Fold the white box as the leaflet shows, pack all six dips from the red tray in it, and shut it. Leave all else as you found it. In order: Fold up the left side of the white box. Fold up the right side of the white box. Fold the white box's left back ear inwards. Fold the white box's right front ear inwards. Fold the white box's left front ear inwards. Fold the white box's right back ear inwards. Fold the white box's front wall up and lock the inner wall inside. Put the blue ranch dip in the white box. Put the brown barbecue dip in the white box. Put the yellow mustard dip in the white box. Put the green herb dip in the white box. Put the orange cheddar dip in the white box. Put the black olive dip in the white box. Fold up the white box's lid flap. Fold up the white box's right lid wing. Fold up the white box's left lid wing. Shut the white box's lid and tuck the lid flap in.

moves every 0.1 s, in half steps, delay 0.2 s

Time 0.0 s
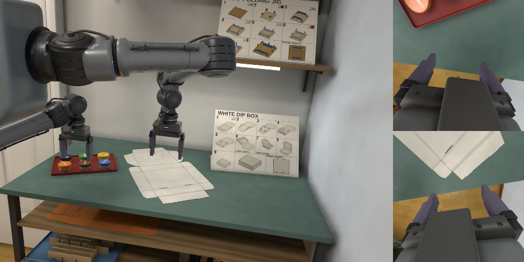C517 R482605509500600500599500486094e515509450 L393621526500600500599500487094e330596469

hold
R500496500 L500496500
R500486500e500486500 L500486500e500486500
R500472500e500470500 L500472500e500470500
R501460502e500460500 L500460500e500460500
R500452500e501458497 L500452500e501458502
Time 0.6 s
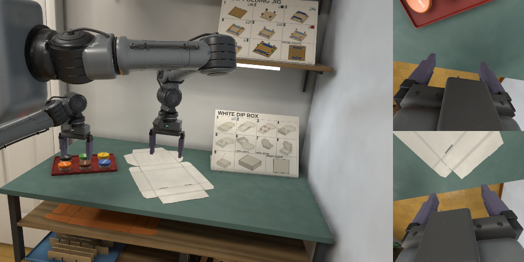C517 R482601509500600500599500486094e515506450 L393617526500600500599500487094e330593469

R500450500e501458497 L500450500e502458503
R500456500e500460500 L500456500e501460502
R500460500e500460500 L500462500e500460500
R499462498e500460500 L500462500e500460500
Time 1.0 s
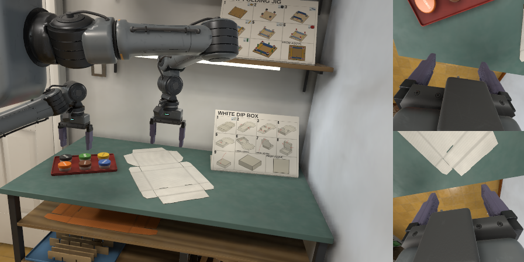C517 R482589509500600500599500486094e515497449 L393606526500600500599500486094e330584469

R500462500e500460500 L500462500e500460500
R500460500e500460500 L500460500e500460500
R500458500e500460500 L500458500e500460500
R500462500e500460500 L500460500e500460500
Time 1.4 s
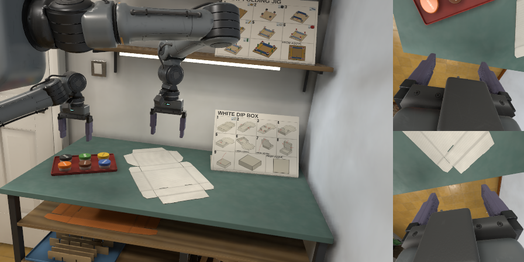C517 R482582509500600500599500486094e515488449 L393598526500600500599500487094e330575469

R500462500e500460500 L500462500e500460500
R500464500e499460503 L500464500e499460498
R500470500e500462504 L500472500e498460497
R500484500e499474503 L500484500e498474497
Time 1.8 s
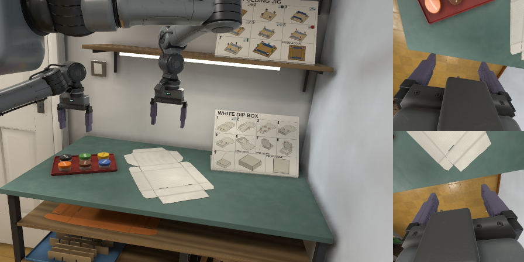C517 R482573509500600500599500486094e515479449 L393589526500600500599500487094e330566469

hold
hold
hold
hold
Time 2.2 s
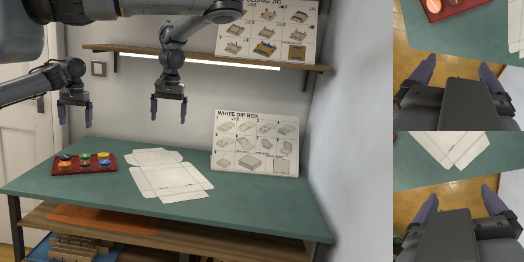C517 R482571509500600500599500486094e515475450 L393587526500600500599500487094e330562469

hold
hold
Le492498511
Le487498518
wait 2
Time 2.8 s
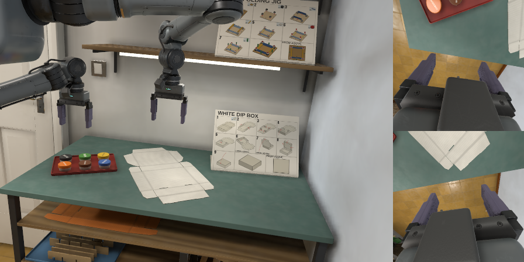C517 R482571509500600500599500486094e515475450 L393587526500600500599500487094e328562471

hold
B500499499
B502492496
B505482491
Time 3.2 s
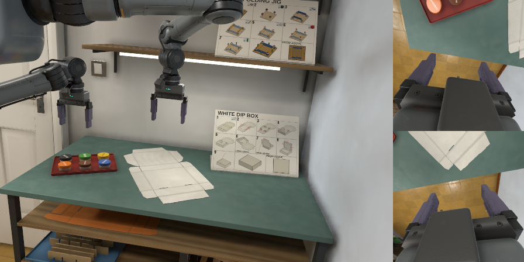C517 R482571509500600500599500486094e515475450 L393587526500600500599500486094e328562471

B508470484
B511460478
L504500500 B513452474
B514445471
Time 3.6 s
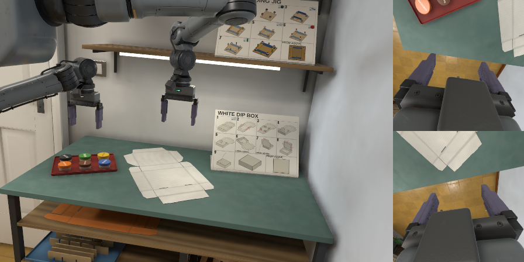C517 R501571504500600500598500481094e528475445 L414587526500600500598500481094e342562474

B515441469
B516439468
B516439468
B515442469
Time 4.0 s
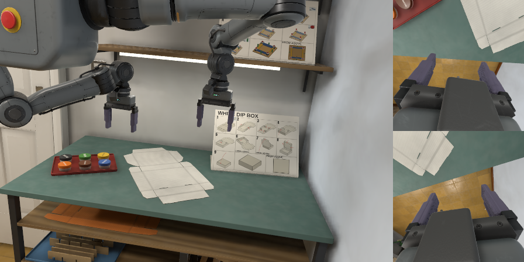C517 R535571494500600500596500471094e556475432 L451587524500600500596500471094e373562479

B514446471
B512453474
B510461479
B508471484
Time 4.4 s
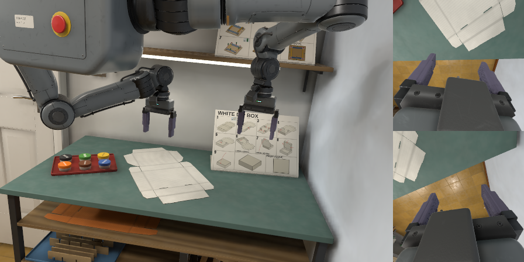C517 R562571483500600500593500464094e580475418 L480587520500600500593500464094e403562481

B505481490
hold
hold
hold
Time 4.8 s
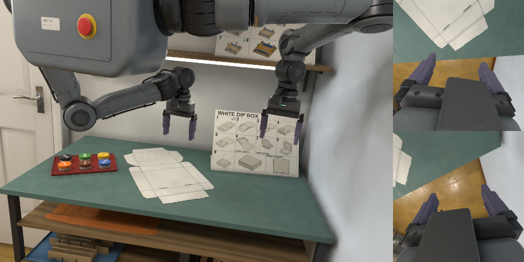C517 R573571477500600500592500461094e589475412 L492587517500600500592500461094e414562481

hold
hold
hold
hold
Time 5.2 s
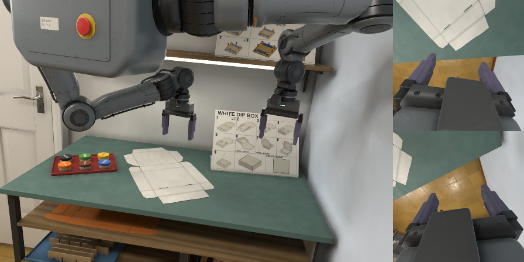C517 R572571478500600500592500461094e588475412 L491587517500600500592500461094e413562481

L488520522500488500486
L477542548500474500500
L467556563500468500500
L465560567500466500500
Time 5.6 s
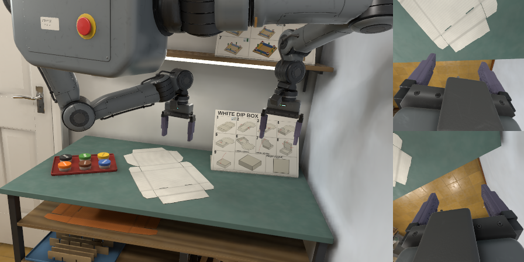C517 R572571477500600500592500461094e589475412 L488592522500600500595500470094e412563482

L465560567500464500500
L467560569501464499500
L465560570503464500500
L464560569501464501500
